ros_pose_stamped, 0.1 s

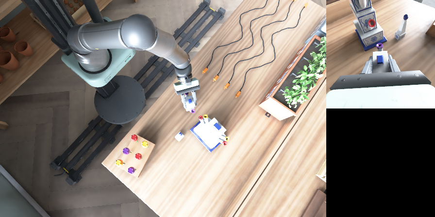R 535 133 61, 64 -43 -64, -56 -83 0, 40. Base. Camera 632 -172 1038, -18 20 -96, 77 64 -1
pose: {position: {x: 0.5353, y: 0.1331, z: 0.0615}, orientation: {x: 0.867, y: -0.264, z: 0.404, w: 0.122}}
gripper: {position: 0.0397}
base: {forward: 0.0000, left: 0.0000, turn_left: 0.000}

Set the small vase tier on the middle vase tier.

pose: {position: {x: 0.5425, y: 0.1347, z: 0.1035}, orientation: {x: 0.870, y: -0.253, z: 0.407, w: 0.115}}
gripper: {position: 0.0005}
base: {forward: 0.0000, left: 0.0002, turn_left: 0.000}
